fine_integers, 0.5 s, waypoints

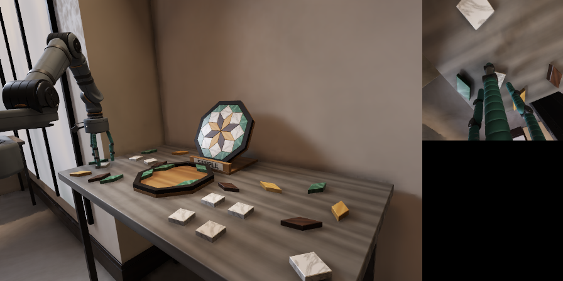R 477 275 31, 0 1 -100, 29 -96 -1, 71. Base. Camera 76 -834 317, 70 68 -21, 69 -72 -6
47690,27535,3090,-31028,-4575,2,7148,0,0,0

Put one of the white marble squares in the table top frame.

47689,27535,2490,-31018,-4575,-25,7146,0,2,0
